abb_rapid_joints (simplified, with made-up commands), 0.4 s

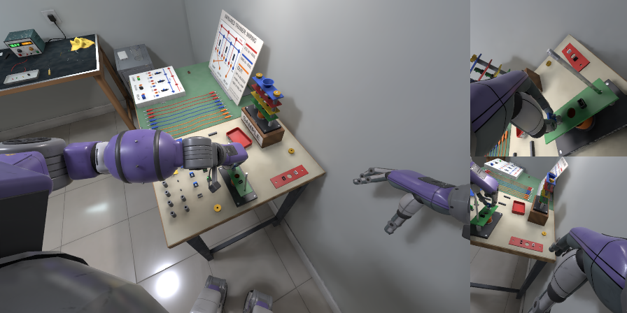R joints 17 92 -31 133 67 -33 28, 329 -249 201, -8 16 -98, 91 42 0, 96, tips 15 -12 123, 21 106 124, 4 106 125, -13 107 122. L joints 51 51 -75 117 19 -52 29, 409 114 85, 21 15 -97, -71 70 -4, 1, tips 14 -36 124, 16 -59 125, 7 -45 63, -11 -43 56. Torso joints 524. Base. Camera 92 20 606, 56 16 -82, 27 -96 0
T_ROB_R: MoveAbsJ [17.2,92.4,-30.8,132.6,66.9,-32.8,27.8], v10, fine, tool0;
T_ROB_R: g_MoveTo 96.0;
T_ROB_R: Set_thumb [15.0,-12.1,123.1];
T_ROB_R: Set_index [21.1,105.7,124.2];
T_ROB_R: Set_middle [4.0,106.3,125.3];
T_ROB_R: Set_ring [-12.5,106.7,121.6];
T_ROB_L: MoveAbsJ [50.8,50.6,-74.6,117.3,19.4,-51.6,29.1], v10, fine, tool0;
T_ROB_L: g_MoveTo 1.2;
T_ROB_L: Set_thumb [13.5,-35.9,123.8];
T_ROB_L: Set_index [15.9,-59.0,125.1];
T_ROB_L: Set_middle [6.7,-45.2,62.7];
T_ROB_L: Set_ring [-10.8,-43.1,56.0];
Set_torso [523.5];
Set_base [0.0,0.0,0.0];

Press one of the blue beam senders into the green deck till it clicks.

T_ROB_R: MoveAbsJ [17.3,92.5,-30.7,132.6,67.0,-32.7,27.8], v10, fine, tool0;
T_ROB_R: Set_thumb [14.9,-12.0,123.1];
T_ROB_R: Set_ring [-12.6,106.7,121.6];
T_ROB_L: MoveAbsJ [48.8,51.3,-74.1,117.6,16.6,-49.6,30.6], v20, fine, tool0;
T_ROB_L: g_MoveTo 0.0;
T_ROB_L: Set_thumb [20.5,-66.5,109.3];
T_ROB_L: Set_index [21.3,-29.5,110.1];
T_ROB_L: Set_middle [6.6,-45.2,62.6];
T_ROB_L: Set_ring [-10.3,-42.7,56.0];
Set_base [-0.1,0.0,0.0];
